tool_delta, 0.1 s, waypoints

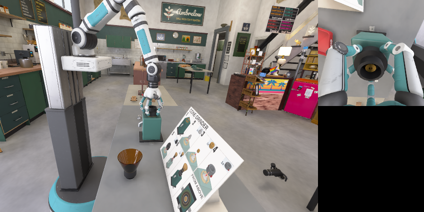R -24 336 849, 0 100 0, -75 -1 66, 78, tips 0 -48 146, 44 -14 146, 27 38 146, -28 38 147, -46 -14 146. Base. Camera 521, 2 33 94, 100 -6 0

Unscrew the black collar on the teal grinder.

R500500500501500484499t500500499i500500500m500500500r501500499l502501500 B500500500
